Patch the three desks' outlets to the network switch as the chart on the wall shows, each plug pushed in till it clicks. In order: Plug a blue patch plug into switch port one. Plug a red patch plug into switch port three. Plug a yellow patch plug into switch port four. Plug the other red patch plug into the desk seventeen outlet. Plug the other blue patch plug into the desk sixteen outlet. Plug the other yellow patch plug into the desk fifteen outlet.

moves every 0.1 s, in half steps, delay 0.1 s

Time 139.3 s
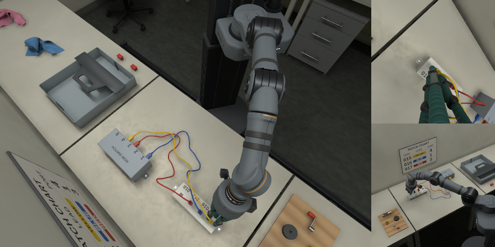C562 R516705265476594476436466431018e548618338

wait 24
R500504502
R500510504
R498512504
R498512504
R498510502
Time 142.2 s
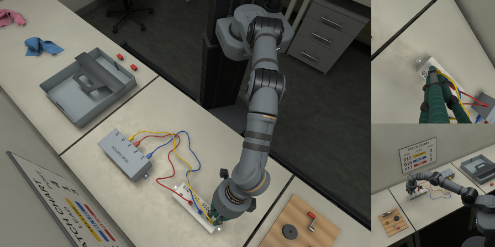C562 R516707266476594476436466431018e548618338

R500508498
R500506496
R498508496
R498508498498500500500
R500510500
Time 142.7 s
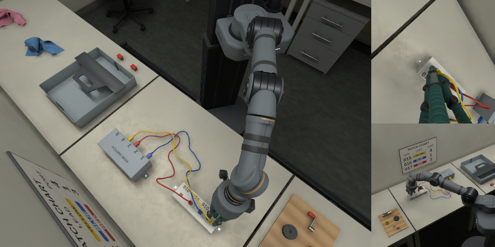C562 R516709266476594476436466431018e548620337

R500514500
R500520500
R500526500
R500526500
R500528500
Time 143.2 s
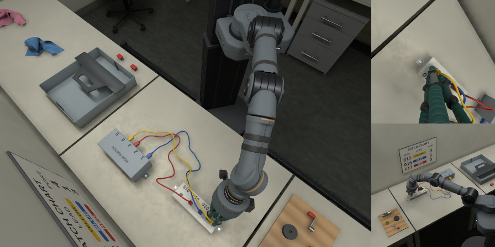C562 R516711266475593474436464432018e548621337

hold
R500512500
R500506500
R500502500
R500498500
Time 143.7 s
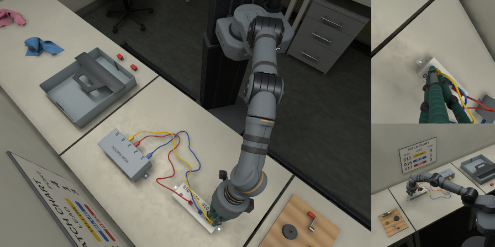C562 R516712265476594475436465432018e548621337

hold
R500496500
hold
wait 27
R500498500500500500514
hold
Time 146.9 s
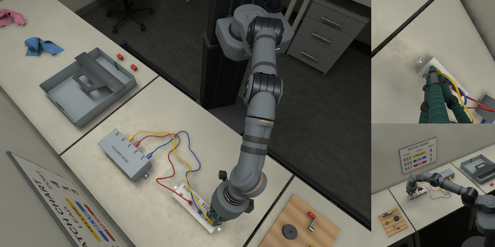C562 R516712265476594476436466431018e548621337

hold
hold
R500502502
hold
hold
R505498505
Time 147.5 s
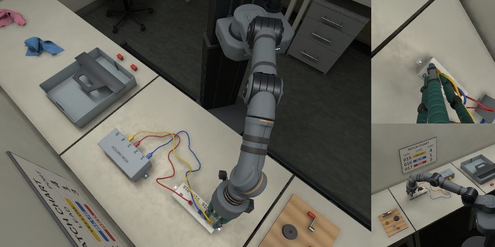C562 R516712265476594475436466431032e548621337

R511494511
R523486523
R534476534500500500528
R545464541e545442527
R551454540
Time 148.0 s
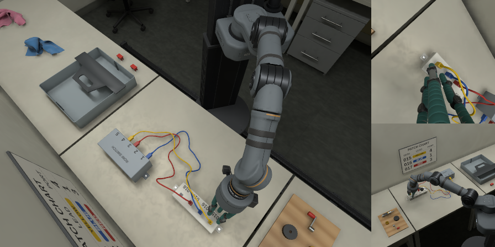C562 R522708271476594475436466432035e554610342

R557444540
R559438537
R559436537
R559436535
R545450527
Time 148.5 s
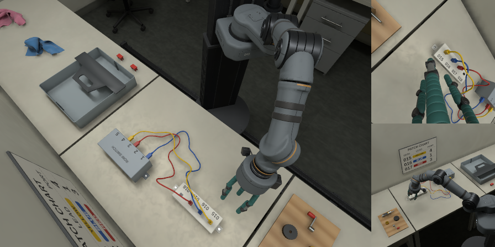C562 R537692281476594474436465432060e567592352

R528468517
R513486509
hold
hold
hold
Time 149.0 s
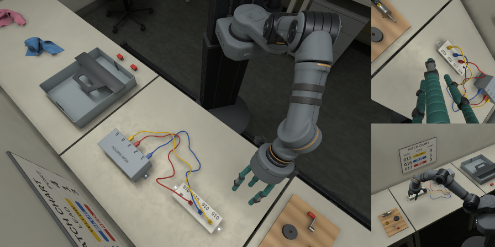C562 R543686284476594475436466432060e570589355

hold
hold
hold
hold
hold
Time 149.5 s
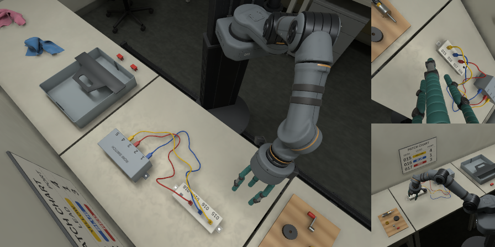C562 R542686284476594475436466431060e570589354

hold
hold
hold
hold
hold
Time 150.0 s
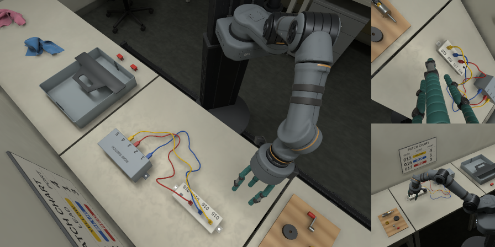C562 R542686284476594475436466431060e570589354

done
